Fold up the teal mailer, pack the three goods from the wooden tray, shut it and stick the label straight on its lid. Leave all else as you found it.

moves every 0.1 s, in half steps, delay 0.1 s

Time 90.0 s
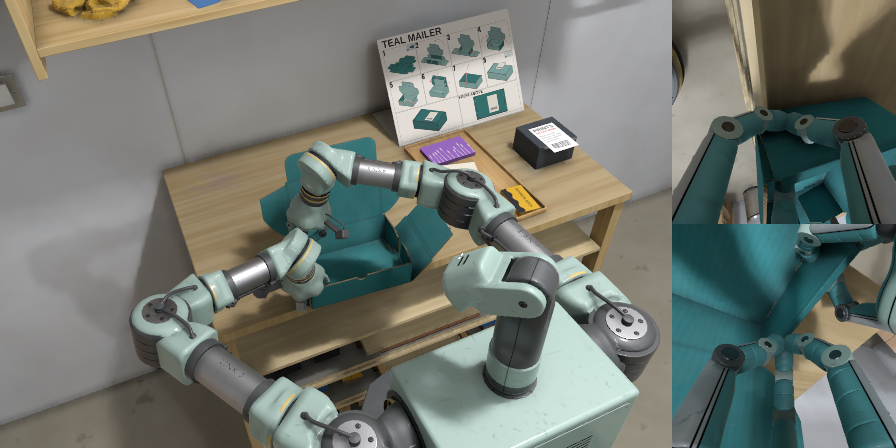C543 R466736494474596505408477467000t500492647i507504647m494503648e549688471 L468754474499593538422476558003t500508642i507501641m487494645e420689402

R503498499
hold
Rt500504498
Ri495497497
Rm506497497
R505496497
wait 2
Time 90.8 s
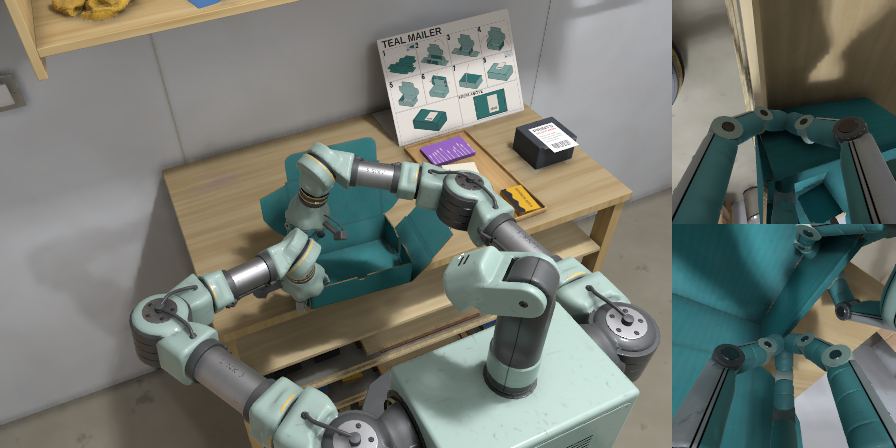C543 R465736494473596505409476467000t500492647i507504647m494504648e549688471 L468754474499593538422476558003t500508642i507501641m488494645e420690402

hold
R501506504500504500500
R497514510500508500500
R497520510
R498520506
R502518501
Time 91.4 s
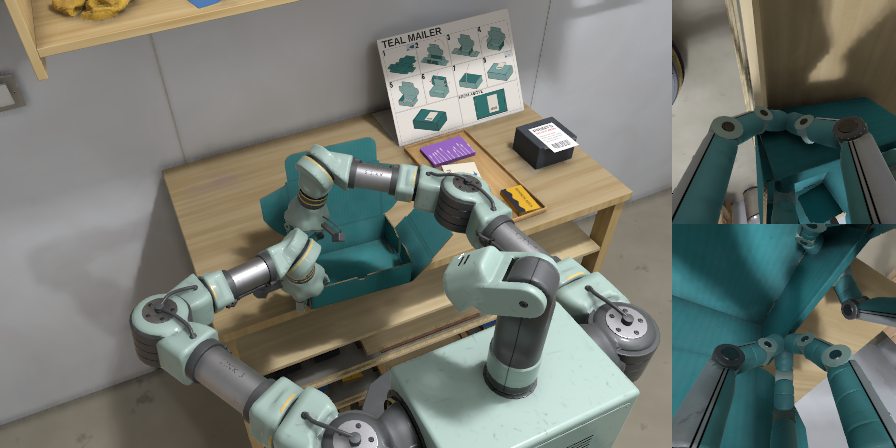C543 R465739495473596506408476470000t500492647i507504647m494504648e548689471 L468754474499593538422476558003t500508642i507501641m487494645e420690402

R504520501t500504498
R504526501i496497498
R504532501
R506536502
R505538504t500503498m506497497
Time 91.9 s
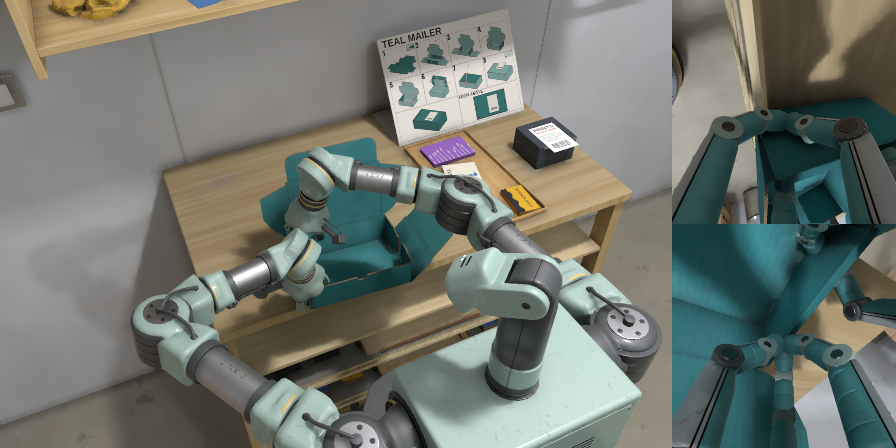C543 R465739495472596507408475470000t500492647i506503645m494504647e548690471 L468754474499592538422475557003t500508642i507501641m487494645e420690402

R506538502i497498499m505497497
hold
hold
hold
Ri498497499m505496498 Lt500484489i477509481m531516475
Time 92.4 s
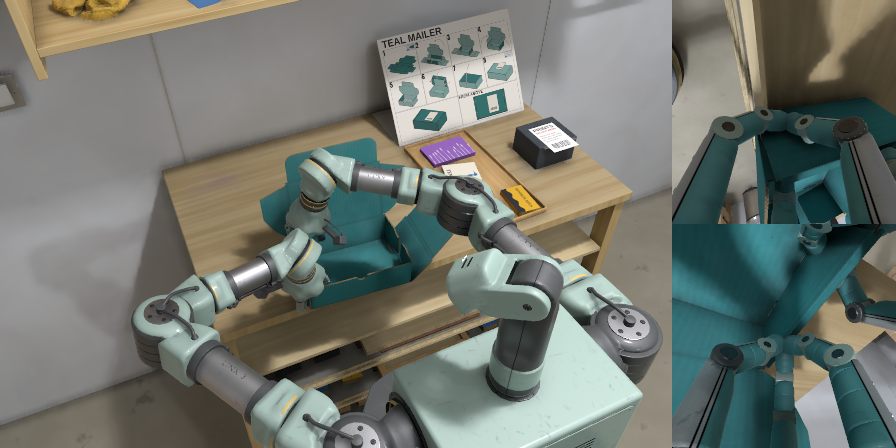C543 R465740495472596507408475470000t500492646i506503645m494504646e548691471 L468754474499592538422475557003t500508642i507501641m487494645e420690403

Lt500489493i483505488m525513482
Lt500494497i488502493m520510488
Lt500496498i491501495m517508490
Rm504497498 Lt500497499i493499497m515507491
Lt500499499i494499498m513506492
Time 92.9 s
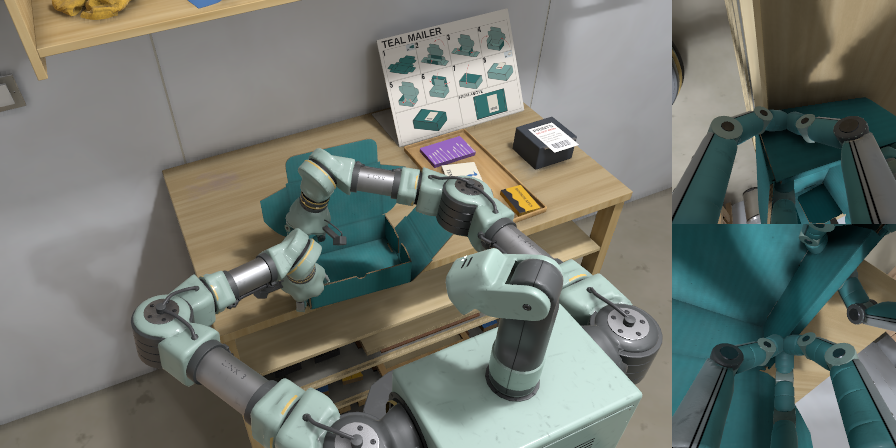C543 R465740495472596507408475470000t500492646i506503644m494504646e548691471 L468754474499593538422475558005t500510642i507500642m487493646e420690403

Lt500499500i496498499m512506493
Ri498497500 Lt500500501i497497499m511505494
Lt500500501i497497500m510504495
Lt500501501i497497500
Li499497501m509503496
Rt500501499i499498500m503497499 Lt500502500m506502497
Rt500488502i511505504m491504503 Lt500501500i500499500m502501499
Rt500464504i534518506m467517505 Lm499500500
Rt500454502i547525504m456524503 Lt500501500i502499500m498499500
Rt500459498i548524504m448527501 Lt500503500i503498500m497498500
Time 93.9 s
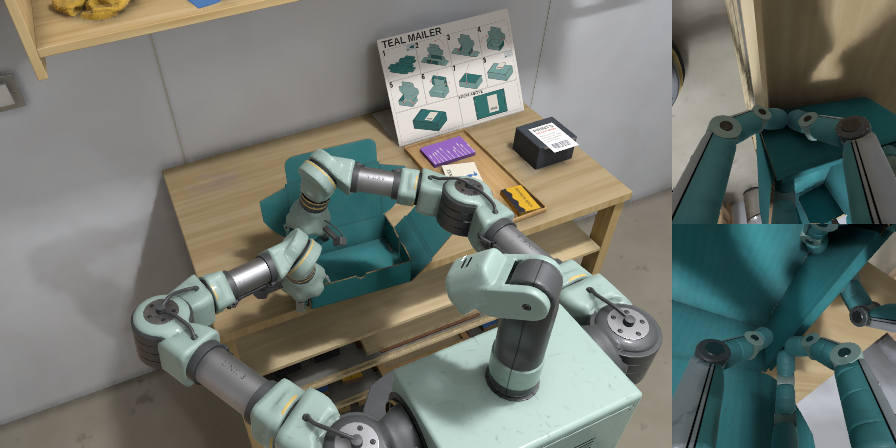C543 R466741496472596507408476470037t500462650i512511643m480514648e549691471 L468754474499593538422476557009t500512644i509500643m485493647e420690402

Rt500476496i556526499m454524495 Lt500504500i504497500m496497500
Ri558527498m473513494 Lt500511502i510491502m493494500
Ri561525495m478508494 Lt500513503i512488504m493493500
Ri558526492m481504495 Lt500513503i511489504m494493500
Ri554523489m482501496 Lt500510502i507492503m496493500
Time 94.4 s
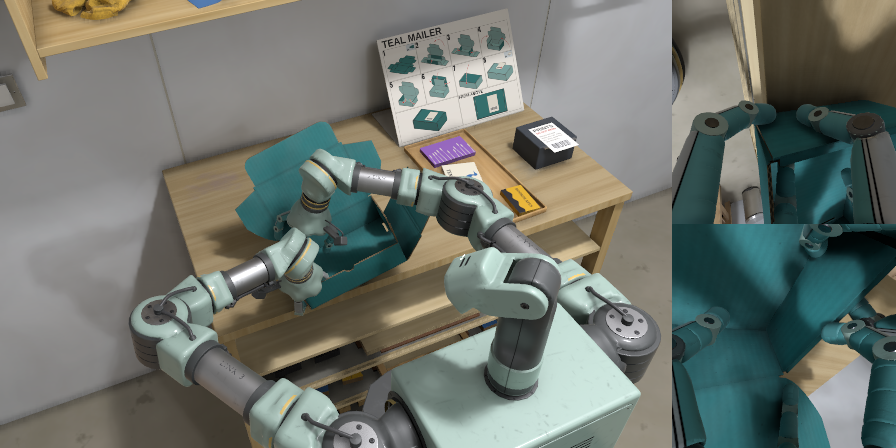C543 R466741496472596505408475470103t500438646i545529643m451539645e549692471 L468754474499593537421477557034t500526646i521489646m478490646e420690402

Rt500501500i546519488m483498497 Li501498501
Ri521507493m486498498 Lt500497499i495502498m504500499
Ri500499501m491495499 Lt500484495i482509492m517509493
Ri491494505m497494501 Lt500473489i471515483m529518484
Ri484491507m508495503 Lt500472485i469518477m532519477
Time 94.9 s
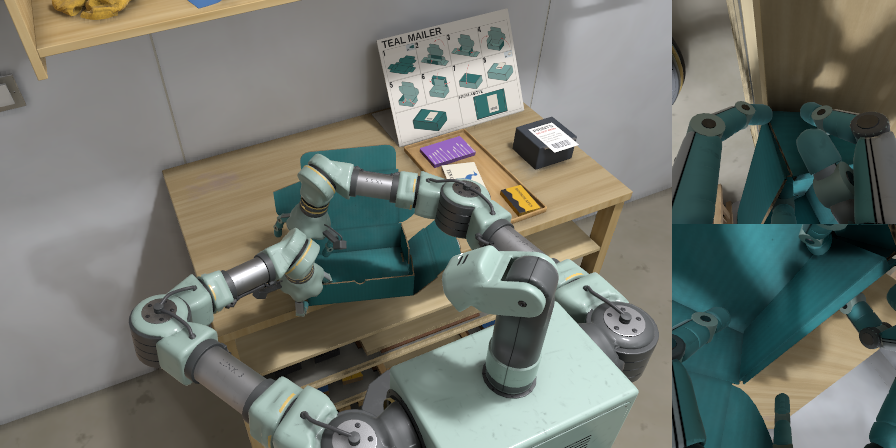C543 R465744496473596506408476470138t500439646i585543636m434534643e549693471 L468754474499593537422476558022t500522644i515492643m484491643e420690402

Ri480489508m512497503 Lt500509504i510493505m490493505
Rt500501500i477492507m512499503 Lt500515507i516488508m485490508
Ri476493506 Lt500517507i518486508m483488508
Ri476491505 Lt500511504i513491505m487491505
Ri476492504 Li501499500m498499500
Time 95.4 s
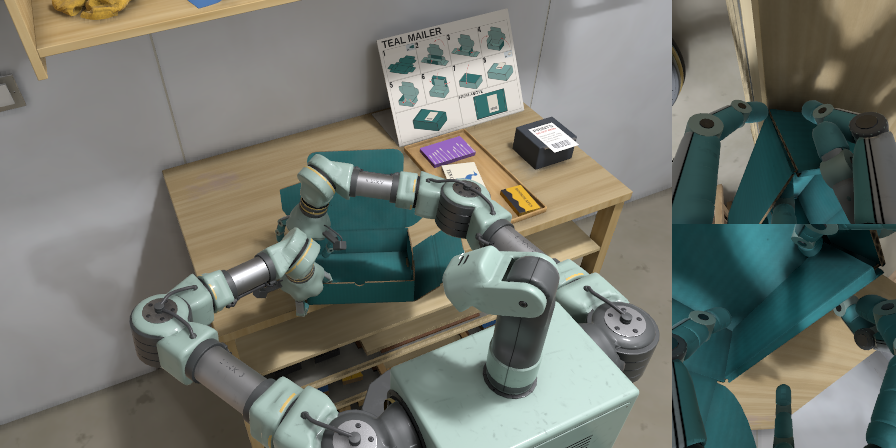C543 R465744495473596505408476470114t500440646i565534644m447531647e549693471 L468754474500593537422476558045t500532648i526484648m474485648e420690402

Rt500499500i476493503 Lt500499501i496503499m503503499
Ri477493502 Lt500495499m505504498
Ri477493502 Lt500492498
Ri476493501 Lt500491497
Ri476493501 Lt500490497
R504498508i475493501 Lt500489497
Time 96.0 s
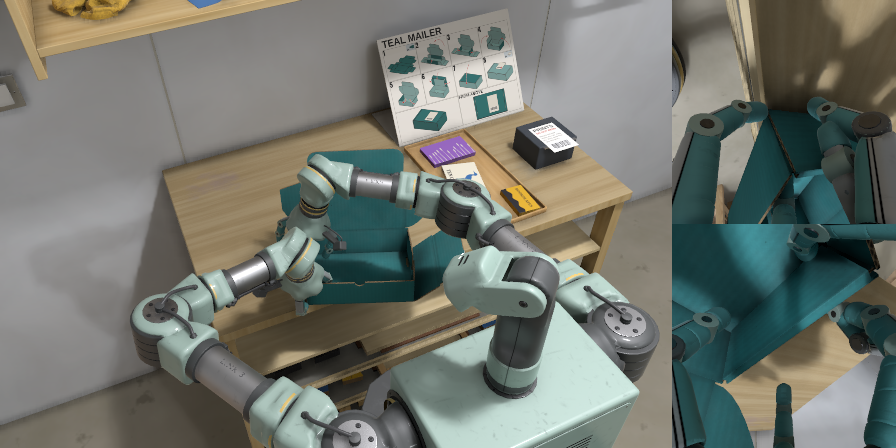C543 R465744494473596504408476469110t500439646i558531646m447530647e548693471 L468754475500593537422476558038t500530648i522487647m478487647e420690403

Ri474493501 Lt500489497
Ri473493500 Lt500489497
R505492510i472494500 Lt500489497
R512458510i472494500
R524422512i471494500 Lt500490497
R555404513i471494499
R584410505502504501500i490499500 L504492495t500497499
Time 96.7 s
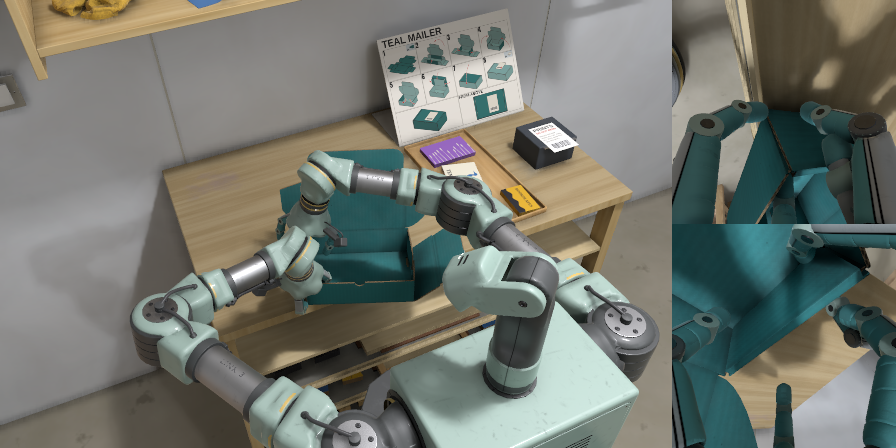C543 R467738496473596506408476470096t500439646i538527647m447530647e551688472 L468754474500593537422477558031t500520645i522487647m478487647e420689402

R612430504i514503501 L502462494t500505501
R627446504i521505501 L500432492t500506502
R633454504501502498500i517504500 L502418488499492497500
R634458502501502498500 L502420486496484492500
R634460502 L504428487495478490500t500501500
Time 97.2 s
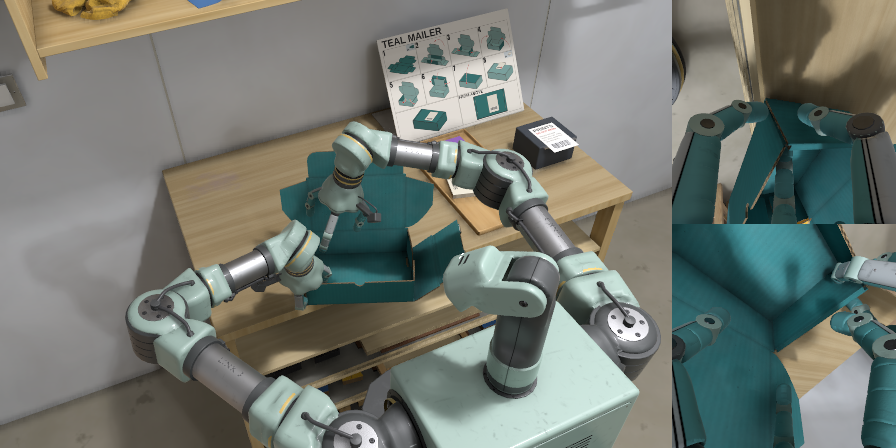C543 R489725497473596507407477471105t500439646i550529647m447530647e575681481 L468745473499593537421476556034t500524646i522487647m478488647e420683401

R635466503501502498500 L506436489493476487500t500496500i495503499m504502500
R637478503 L511450506493470483500t500495500
R639488506501502498500 L516466522490464480500i495503499m504502500
R639496506 L520478536488458477500t500495500i496503500m504502500
R638502508503502499500 L524484543487456475500t500495500i496502500m504502500
